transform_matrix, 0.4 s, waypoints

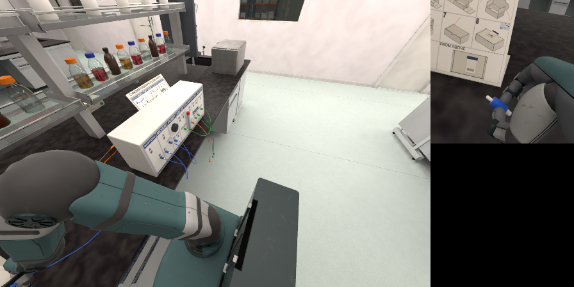R 523 346 937, 3 55 -83, 100 -5 1, 0, tips 18 35 106, 19 56 108, 7 45 63. Base. Head -66 46. Camera -27 99 1559, 29 -64 -72, -91 -41 0
matrix: 0.039 0.999 0.033 0.523 0.831 -0.051 0.554 0.346 0.555 0.006 -0.832 0.937; gripper: 0.000; thumb: 0.018 0.035 0.106; index: 0.019 0.056 0.108; middle: 0.007 0.045 0.063
base: 0.000 0.000 0.000
head: -1.149 0.798

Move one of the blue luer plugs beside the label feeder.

matrix: 0.020 1.000 0.016 0.526 0.787 -0.025 0.616 0.407 0.616 0.000 -0.787 0.876; thumb: 0.020 0.052 0.098; index: 0.023 0.039 0.096; middle: 0.007 0.044 0.063
head: -1.147 0.798
